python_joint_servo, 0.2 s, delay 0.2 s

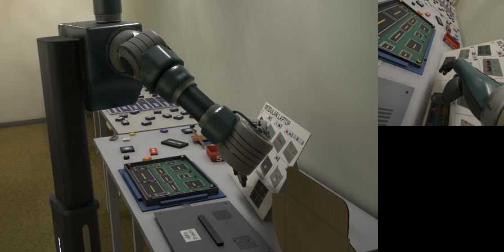R joints 24 54 -54 113 62 -42 -20, 418 -92 80, 5 7 -100, 46 89 8, 67, tips 15 5 125, 23 87 126, 7 88 125, -10 40 66, -21 39 59. Torso joints 813. Base. Camera -555 -1313 704, 52 81 -28, 83 -55 -4
arm.servo_j([0.413, 0.942, -0.950, 1.966, 1.084, -0.737, -0.344])
arm.gripper.move(0.067)
arm.move_thumb(0.015, 0.005, 0.125)
arm.move_index(0.023, 0.087, 0.126)
arm.move_middle(0.007, 0.088, 0.125)
arm.move_ring(-0.010, 0.040, 0.066)
arm.move_little(-0.021, 0.039, 0.059)
torso.move(0.813)
base.move(0.000, 0.000, 0.000)

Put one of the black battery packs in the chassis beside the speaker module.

arm.servo_j([0.357, 1.200, -0.942, 1.936, 1.621, -0.704, -0.986])
arm.move_thumb(0.016, 0.005, 0.125)
